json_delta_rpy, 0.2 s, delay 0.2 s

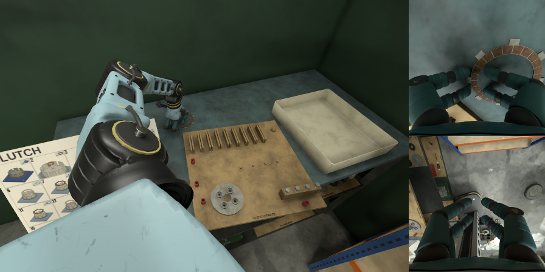R 434 -259 273, 0 0 -100, -30 -96 0, 15, tips 19 -16 131, 19 15 131, -19 16 131, -19 -16 131. L 315 671 -7, 1 0 -100, 82 57 0, 19, tips 19 18 109, 19 -17 109, -19 -17 109, -19 18 109. Base. Head 58 49. Camera 93 67 648, 34 56 -75, 85 -52 0

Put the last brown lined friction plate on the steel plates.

{"left": {"grip": 0.09, "thumb": {"thumb_x": 0.0, "thumb_y": -5.5, "thumb_z": -0.3}, "index": {"index_x": 0.0, "index_y": 5.3, "index_z": -0.3}, "middle": {"middle_x": 0.0, "middle_y": 5.4, "middle_z": 0.1}, "ring": {"ring_x": 0.0, "ring_y": -4.7, "ring_z": -0.3}}}
